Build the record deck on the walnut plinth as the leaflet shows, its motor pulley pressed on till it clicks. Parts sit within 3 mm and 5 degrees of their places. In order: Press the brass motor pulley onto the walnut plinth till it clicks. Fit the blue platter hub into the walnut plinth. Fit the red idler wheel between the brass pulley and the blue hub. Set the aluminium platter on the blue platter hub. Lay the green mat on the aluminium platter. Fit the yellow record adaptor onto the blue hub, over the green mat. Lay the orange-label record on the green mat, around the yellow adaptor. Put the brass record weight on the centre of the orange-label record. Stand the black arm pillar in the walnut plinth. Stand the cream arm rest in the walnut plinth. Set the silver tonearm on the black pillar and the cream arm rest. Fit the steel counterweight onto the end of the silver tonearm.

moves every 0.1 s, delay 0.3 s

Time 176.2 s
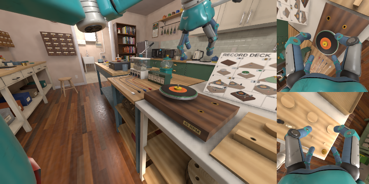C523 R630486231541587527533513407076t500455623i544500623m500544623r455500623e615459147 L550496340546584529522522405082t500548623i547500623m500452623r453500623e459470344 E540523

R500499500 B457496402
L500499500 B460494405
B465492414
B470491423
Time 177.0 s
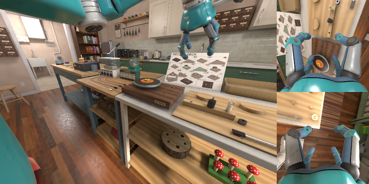C523 R630486231541587527532513406076t500455623i544500623m500544623r455500623e613458145 L551496340546583530522522405082t500548623i547500623m500452623r453500623e461470344 E540523

R501499502 B500486464
B500485462
B501484461
B501482472
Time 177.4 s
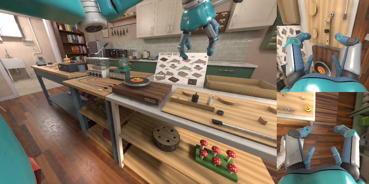C523 R630486231541587526532513406076t500455623i544500623m500544623r455500623e614459146 L550496340546584530522522405082t500548623i547500623m500452623r453500623e460470344 E540523

B503481488
B508480486
B515480481
B522478480
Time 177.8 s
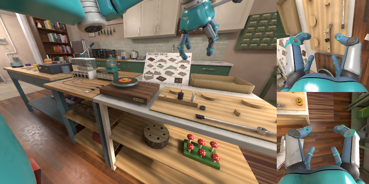C523 R630486231541587527532513406076t500455623i544500623m500544623r455500623e614459146 L550496340546584530522522405082t500548623i547500623m500452623r453500623e460470344 E540523

B529478473
B534478462
B538477454
R501500499 L501498499 B541475451
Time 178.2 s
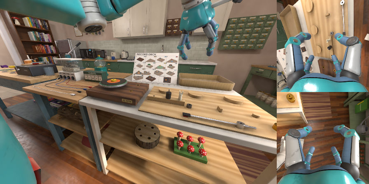C523 R630486231541587526532513406076t500455623i544500623m500544623r455500623e615459146 L550496340547583530522522405082t500548623i547500623m500452623r453500623e463470346 E540523

L501499500 B543474448
L501499500 B542473449
B540472454
B536470462
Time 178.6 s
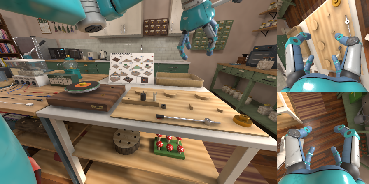C523 R630486231541587526532513406076t500455623i544500623m500544623r455500623e615459148 L550496340546583530522522405082t500548623i547500623m500452623r453500623e459470344 E540523

B531469471
B525467481
L498498499 B518466494
R499498499500499500500 B510465508
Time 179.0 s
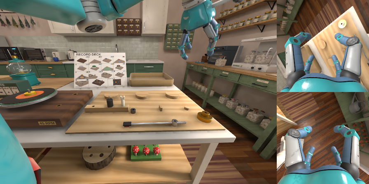C523 R630486231541587526532513406076t500455623i544500623m500544623r455500623e615459147 L550496340546584529522522405082t500548623i547500623m500452623r453500623e459470344 E540523

hold
hold
L498499500
R500499499 L500499499
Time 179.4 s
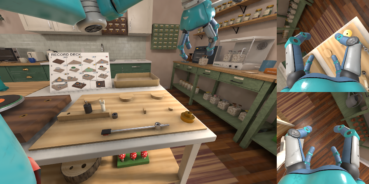C523 R630486231540588527533513407076t500455623i544500623m500544623r455500623e615459149 L550496340546584529522522405082t500548623i548500623m500452623r453500623e457469343 E540523

hold
hold
hold
hold
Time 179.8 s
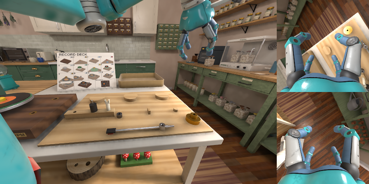C523 R630486232541587527533513407076t500455623i544500623m500544623r455500623e615459148 L550496340546584529522522405082t500548623i547500623m500452623r453500623e459470344 E540523

L500505498498498501500 B500500500
L500512496496496502500
L501521494494494503500
L501529494492491503500
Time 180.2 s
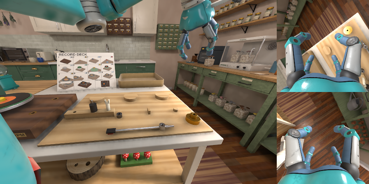C523 R630486232540587527533513407076t500455623i544500623m500544623r455500623e615459147 L550496340546584529522521405082t500548623i548500623m500452623r453500623e459470344 E540523

L502539491490488502500
R499499500 L502545490490486502500
L503548488489486503500
L503549488488485505500
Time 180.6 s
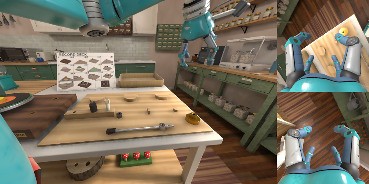C523 R630486232541587527533513407076t500455623i544500623m500544623r455500623e615459147 L550505338540588526530514406082t500548623i547500623m500452623r453500623e462474343 E540523

L503547489487485510500
L504544490487485514500
L504537492488487515500
L502530493490490514500
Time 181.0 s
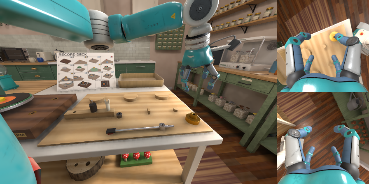C523 R630486232541587527533513407076t500455623i544500623m500544623r455500623e615459148 L551530332528595516552500415082t500548623i547500623m500452623r453500623e469488339 E540523

L501521495493493510500
L501514496496495507500
L500506498
hold
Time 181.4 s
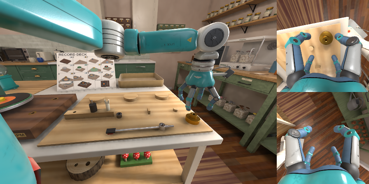C523 R630486232541587527533513407076t500455623i544500623m500544623r455500623e615459148 L552546329505600503567499426082t500548623i547500623m500452623r453500623e479493332 E540523

L500498500500500500500
hold
L500498499
L499499499t500496500i496500500m500504500r504500500
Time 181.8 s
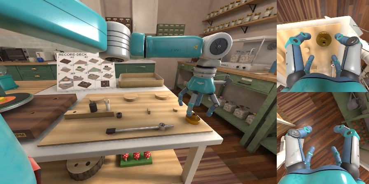C523 R630486232541587527533513407076t500455623i544500623m500544623r455500623e615459148 L552549328500600500570500428082t500548623i548500623m500452623r453500623e481493331 E540523

L500503498t500495500i495500500m500505500r505500500
L502508498t500495500i495500500m500505500r505500500
R500498499 L504512497499501499500t500495500i495500500m500505500r505500500
L503514498t500495500i495500500m500505500r505500500
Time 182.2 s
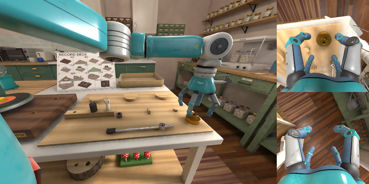C523 R630486232541587527533513407076t500455623i544500623m500544623r455500623e615459148 L553549328500600500570500428079t500546623i546500623m500454623r454500623e481494331 E540523

R499498499 L501514499i494500499m500506499r506500499
L500513499i498500500m500503500r502500500
L500509499m500501500
L499506499
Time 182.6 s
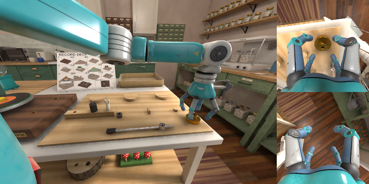C523 R630486232541587527533513407076t500455623i544500623m500544623r455500623e615459148 L554555327500600499569499428067t500539623i540500623m500460623r460500623e482497329 E540523

hold
hold
L500498500
hold
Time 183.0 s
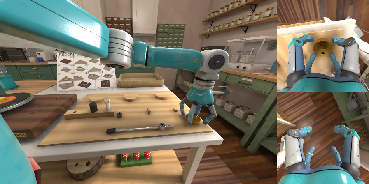C523 R630486232541587527533513407076t500455623i544500623m500544623r455500623e615459148 L554560327500600499569499428063t500538623i539500623m500462623r461500623e482498328 E540523

Lt500496500i496500500m500504500r504500500
Lt500489500i489500500m500511500r511500500
Lt500496499i494500499m500506499r506500499
Lt500498500i498500500m500502500r502500500
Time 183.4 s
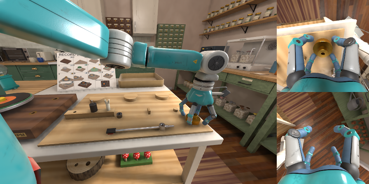C523 R630486232541587527533513407076t500455623i544500623m500544623r455500623e615459148 L554560327501600499569499428063t500538623i539500623m500462623r461500623e482498328 E540523

Lt500499500i499500500m500501500r502500500
Lt500492499i491500498m500510498r510500498
Lt500487497i483500495m500518495r518500495
Lt500486495i480500493m500521492r521500492
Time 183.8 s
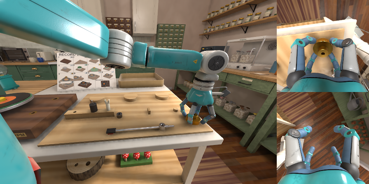C523 R630486232541587527533513407076t500455623i544500623m500544623r455500623e615459148 L554560327501600499569499428052t500532623i532500623m500467623r467500623e482498328 E540523

L500497499
L499490499i482500493
L498482500501500499500
L493477502503500496500
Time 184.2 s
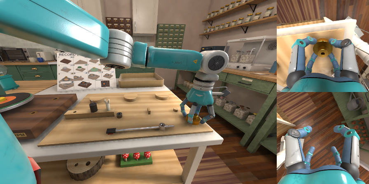C523 R630486232541587527533513407076t500455623i544500623m500544623r455500623e615459148 L554560327501600499569499428047t500529623i529500623m500469623r470500623e482498328 E540523

L486476503506500492500e474498516
L480475505509500488500e464500519
L477473505510500486500e458495520
L472469506510500486500
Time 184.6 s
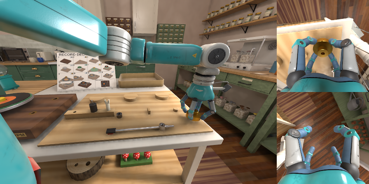C523 R630486232540587527533513407076t500455623i544500623m500544623r455500623e615459148 L552553328505600503569499427046t500529623i529500623m500469623r470500623e476496333 E540523

L468467508510500487500
L465465509509500491500
L464465509507500494500
L468469509506499495500
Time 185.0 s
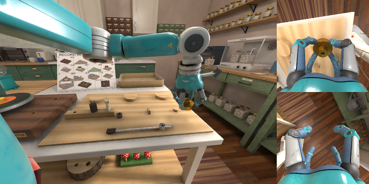C523 R630486232540588527533513407076t500455623i544500623m500544623r455500623e615459147 L542541332525595518568495427046t500529623i529500622m500469623r470500623e457493342 E540523

L474475507506499495500
L481480505505500496500
L487486503504500497500
L493492501502500498500
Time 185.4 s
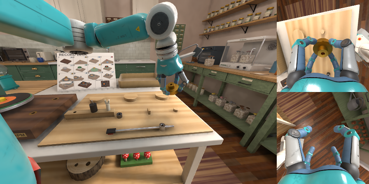C523 R630486232540587527533513407076t500455623i544500623m500544623r455500623e615459147 L529528336534590527568496427046t500529623i529500622m500469623r470500623e444487345 E540523

hold
hold
hold
B499500505
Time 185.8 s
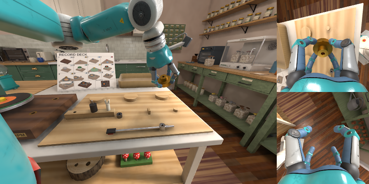C523 R630486232541587527533513407076t500455623i544500623m500544623r455500623e615459147 L523523338539586532568497427046t500529623i529500622m500469623r470500623e436484345 E540523

B495500518
L498498499 B489500535
R497498498 B485501548
R498498499 L497497499 B483502556
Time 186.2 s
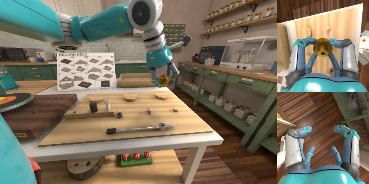C523 R630486232540588526533513407076t500455623i544500623m500544623r455500623e615459148 L523523338539587532568497427046t500529623i529500622m500469623r470500623e434484344 E540523

B483504560
B486505558
R500499500 B490506548
B494508531
